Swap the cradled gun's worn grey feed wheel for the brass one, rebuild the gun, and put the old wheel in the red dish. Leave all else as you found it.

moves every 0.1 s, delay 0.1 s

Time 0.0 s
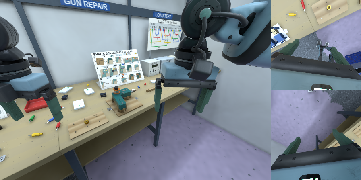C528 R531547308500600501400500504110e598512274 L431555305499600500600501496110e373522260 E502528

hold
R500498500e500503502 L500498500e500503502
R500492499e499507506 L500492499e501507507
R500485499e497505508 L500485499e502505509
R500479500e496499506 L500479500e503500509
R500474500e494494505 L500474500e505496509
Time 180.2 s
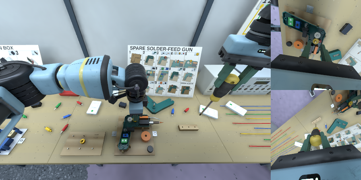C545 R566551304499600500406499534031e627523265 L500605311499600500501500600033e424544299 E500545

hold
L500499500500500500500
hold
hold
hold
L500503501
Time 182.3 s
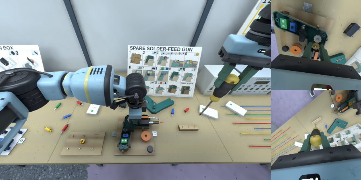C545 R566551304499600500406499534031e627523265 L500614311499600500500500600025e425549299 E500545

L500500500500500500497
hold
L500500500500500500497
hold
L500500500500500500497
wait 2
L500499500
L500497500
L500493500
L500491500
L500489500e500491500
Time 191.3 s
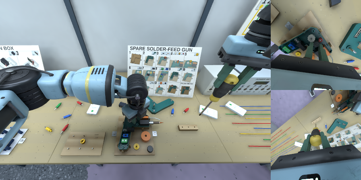C545 R566552304499600500406499534031e627523265 L501613310499600499577501564018e426547299 E500545

L500488500
L500488500
L499488499
L491490496500501500500
L481492491500503500500
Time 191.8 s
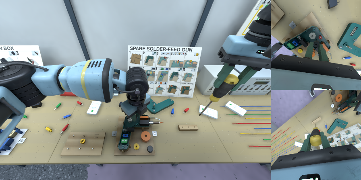C545 R566552304499600500406499534031e627523265 L500606309499600500577501563018e424544299 E500545

L468495484500506500500
L457498479500509500500
L451500477500510500500
L450500475499510500500e449496479
L449501475499510501500
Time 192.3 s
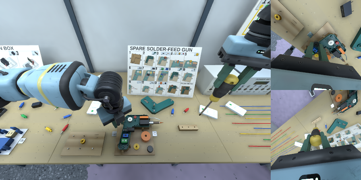C545 R566552304499600500406499534031e628523265 L477605298500600500586500550018e400542292 E500545

L450503476499510501500
L455510478500509500500
L462519481500508500500
L474528487499507501500
L486532493499505501500e491513491
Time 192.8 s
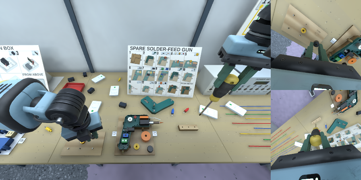C545 R566551304499600500406499534031e628523265 L455612287500600500593500536018e380547277 E500545

L494528497
L498520500
L499512500
L500505500500500500512
L500502500
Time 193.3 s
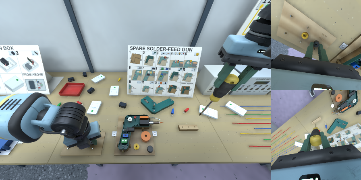C545 R566551304499600500406499534031e627523265 L453622286499600499594501534025e379551276 E500545

hold
hold
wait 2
L500497500
L500494500
L501488500
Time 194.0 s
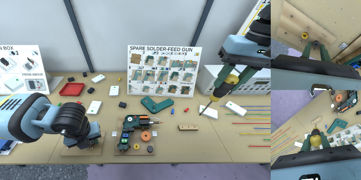C545 R566551304499600500406499534031e627523265 L453621286499600499594501534030e379550276 E500545

L500483500
L496482501500498500500
L491483502500496500500
L482487503500493500500
L473492505500489500500
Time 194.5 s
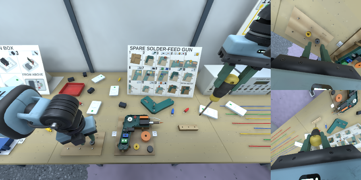C545 R566551304499600500406499534031e627523265 L449612287499600500592501539030e374546272 E500545

L475497505500490500500
L483499504500493500500
L492500502
L498500501500499500500
hold
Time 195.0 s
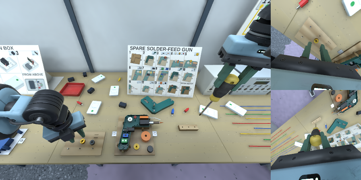C545 R566551304499600500406499534031e627523265 L441611289499600500587501550030e369546265 E500545

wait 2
L500504500e501499501
L500508500e501501501
L501513500e501504502
L501518499
L501517500
